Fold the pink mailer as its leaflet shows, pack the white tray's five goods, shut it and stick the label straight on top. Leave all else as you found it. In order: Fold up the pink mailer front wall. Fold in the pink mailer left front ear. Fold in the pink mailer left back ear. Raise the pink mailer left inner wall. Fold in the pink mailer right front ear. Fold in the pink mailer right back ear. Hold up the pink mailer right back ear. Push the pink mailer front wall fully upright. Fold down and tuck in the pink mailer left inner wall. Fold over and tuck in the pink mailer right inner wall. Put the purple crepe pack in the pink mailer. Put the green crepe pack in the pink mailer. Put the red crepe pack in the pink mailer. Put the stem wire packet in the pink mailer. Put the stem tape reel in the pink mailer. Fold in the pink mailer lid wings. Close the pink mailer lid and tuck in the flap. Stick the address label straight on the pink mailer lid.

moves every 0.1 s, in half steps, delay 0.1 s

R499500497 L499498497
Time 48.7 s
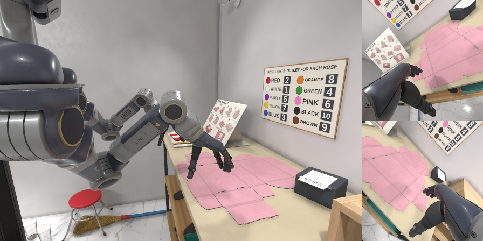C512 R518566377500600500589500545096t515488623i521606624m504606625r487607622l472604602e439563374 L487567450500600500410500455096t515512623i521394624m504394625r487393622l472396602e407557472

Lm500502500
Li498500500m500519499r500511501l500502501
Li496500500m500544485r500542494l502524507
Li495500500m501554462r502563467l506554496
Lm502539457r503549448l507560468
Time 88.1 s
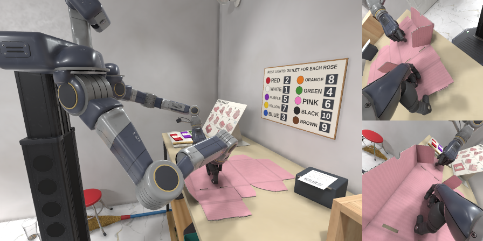C512 R530603427501600500488500599029t516516607i516577607m506544574r490540566l479539560e486558344 L519600499496598520482479596030t516485608i516422607m506456574r490460566l479461559e448527537

L502474470527500505500e541452488
L504468458520502504500t500496497
L504468448512502502500
L506476440508500502500
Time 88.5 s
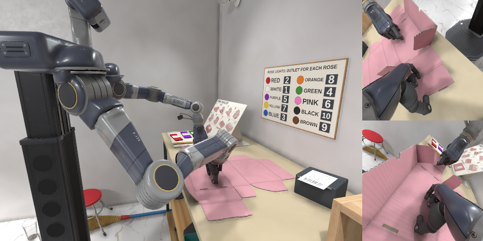C512 R530603427501600500488500599029t516516607i516578607m506544574r490540566l479539560e486558344 L519594496493592538483462591031t517486608i516422607m506456574r490460566l479461559e455517535

L505486436507500504500
Ri498509503 L504496438505502503500t499494496
L504504450e527498479
L500502478490500500500t499495497e498504502
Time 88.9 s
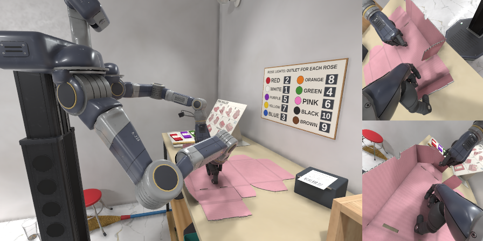C512 R530603427501600500488500599029t516516607i516578607m506544574r490540566l479539560e486558344 L520589487493590543483456588030t517485607i516422607m506456574r490460566l479461559e463513531

L497494505478500498500e469516522
Rt503495500 L496482520468500496500
Rt503494500 L495476524464500495500t500503500
L494486529464500495500t500505501
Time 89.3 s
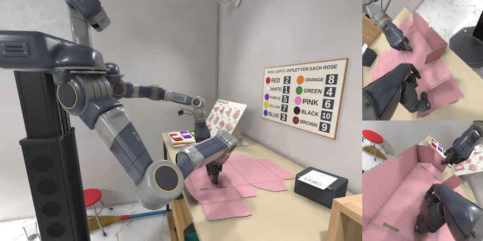C512 R530603427501600500488500599029t516517607i516579607m506544574r490540566l479539560e486558344 L520586485495596528483472594024t516479605i516422607m506456574r490460566l479461559e458515533

L495498534467500493500t500505502e451538521
Ri498507504 L495506536467500493500
Rt502494501 L497510536467500493500
L495516536466500495500
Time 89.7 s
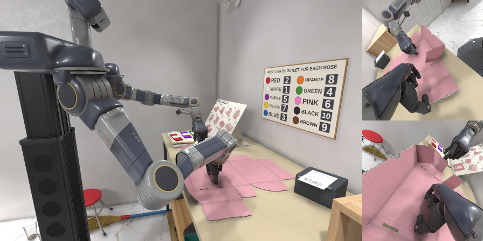C512 R530603427501600500488500599029t516517607i516579607m506544574r490540566l479539560e486558344 L519585492500600502482498598029t516484607i516422607m506456574r490460566l479461559e447524538

Ri498507503 L495520534466500495500
L496534530466500495500
L498544522468500496500e496546481
Rt502495500 L500540498476500495500e502536482
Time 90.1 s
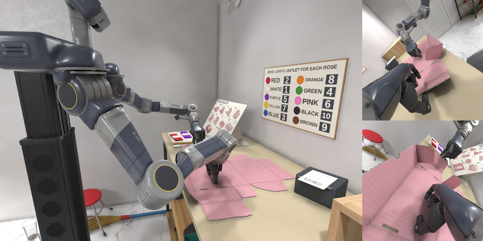C512 R530603427501600500488500599030t516516607i516578608m506544574r490540566l479539560e486558344 L518591498504597476483524596029t516484607i516422607m506456574r490460566l479461559e441535537

L505530473484500497500e506530481
L505522462488500498500e507524483
L504518468492500498500
L502510482496500499500
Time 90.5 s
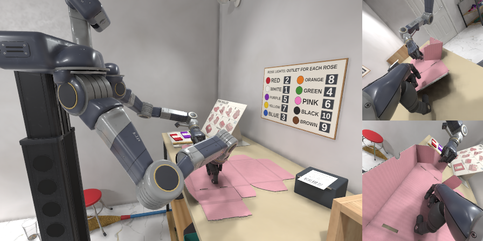C512 R530603427501600500488500599030t516516607i516578608m506544574r490540566l479539560e486558344 L519597493507593465483536592029t516484607i516422607m506456574r490460566l479461559e442542533

hold
L500500498
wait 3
L500500498
hold
Rt501495499
L500500498
hold
hold
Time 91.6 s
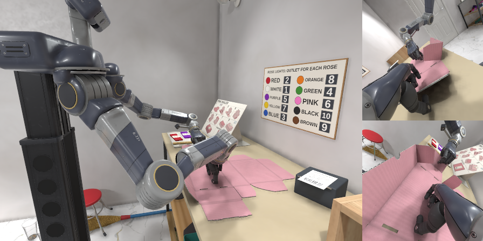C512 R530603427501600500488500599030t516516607i516578608m506544574r490540566l479539560e486558344 L519598491507593463483537591029t516484607i516422607m506456574r490460566l479461559e442544532

L500498498t501495499i501505500
hold
L500498498502500500500i501505500
L500498500t500497500i500505500
L500498500502500500500i500505500
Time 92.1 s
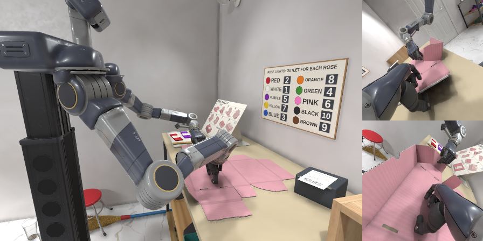C512 R530603427501600500488500599030t516516607i516578608m506544574r490540566l479539560e486558344 L519598491507593464483537591023t517480606i517427607m506456574r490460566l479461559e442543532

L500498498502500500500t500498500i500505500
L500498498502500500500t501497500i501505500
L500496498502500500500t501496500i501505500
L500496498502500500500i501505500
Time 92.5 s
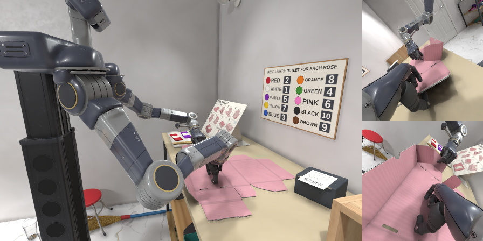C512 R530603427501600500488500599030t516516607i516578608m506544574r490540566l479539560e486558344 L519597491507594465483535592016t517476606i518434607m506456574r490460566l479461559e442543532

L500498498502500500500t500501500i500505500
L500498498502500500500i500505500
L500498498502500500500i500505500
L500498500502498500500i501505500
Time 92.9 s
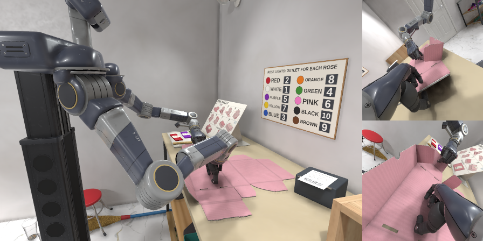C512 R530603427501600500488500599030t516516607i516578608m506544574r490540566l479539560e486558344 L520596491506594467483534593013t517476606i518440608m506456574r490460566l479461559e441542533

L500498500502498500500i501505500
L500498498502500500500i501505500
L500498498i500505500
L500498498502500500500t500496499i500502498
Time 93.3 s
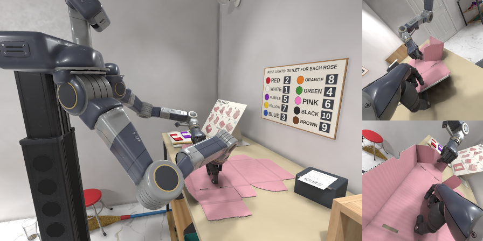C512 R530603427501600500488500599030t516516607i516578608m506544574r490540566l479539560e486558344 L519596491506594468482533593010t517477606i519446608m506456574r490460566l479461559e441542533

Lt501488497i502507495m500500498r500500498l500500498
L500498498502500500500t502481493i503514489m500500497r500500497l500500497
L500494498504500501500t502479490i503516487m500500497r500500497
L500484492512500502500i502514489m500500497r500500497l501500497
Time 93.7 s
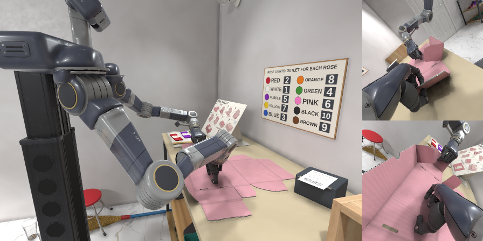C512 R530603427501600500488500599030t516516607i516578608m506544574r490540566l479539560e486558344 L519596491506595469482532593000t518468605i521452604m506456572r490460564l479461558e441542533

L501470484520500504500t503479489i504519487m500500497r500500497
L503462476527500505500t503480488i504519486m500500497r500500497l501499498e516448520
L504458468533498507500t503479486m500500497r500500497l500500498
L506458460535498507500i505519483m500500497r500500497l500500498
